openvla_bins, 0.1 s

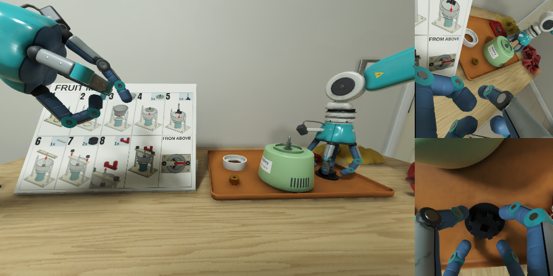R 344 82 394, 0 97 23, 77 -15 62, 51, tips 0 -32 123, 32 0 123, 0 32 123, -32 0 123. L -126 -62 206, 73 34 60, 40 -92 4, 6, tips 0 0 123, 19 0 91, 0 -19 91, -19 0 91. Base. Camera 206, 0 -97 -24

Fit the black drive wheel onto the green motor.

128 130 129 128 127 128 102 128 128 128 128 128 128 128 128 128 128 128 128 128 128 128 128 128 128 11 128 128 128 128 128 128 128 128 128 128 128 128 128 128 128
